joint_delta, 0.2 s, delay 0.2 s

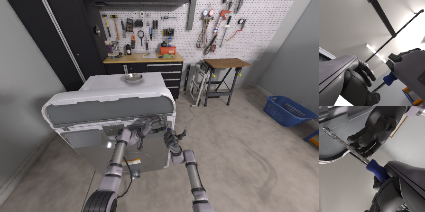R joints 28 -6 61 162 -84 92, 570 -90 965, 14 -41 90, -1 91 41, 19, tips 7 8 123, 22 41 67, 5 43 69, -11 34 56, -27 35 50. L joints 44 -2 52 123 -76 -92, 637 -30 907, 19 -98 -4, -1 3 -100, 25, tips 15 -27 124, 23 -69 123, 5 -64 125, -12 -66 120, -32 -65 109. Torso joints 262. Base. Head 0 40. Camera 243 0 1385, 76 0 -64, 0 -100 0

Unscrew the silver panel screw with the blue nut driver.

R519501469508488480502t500500500i500502494m500502497r500504498l500502499 L434502615497636460496t500498501i500505502m500499500r500500501l500500500 B500500500
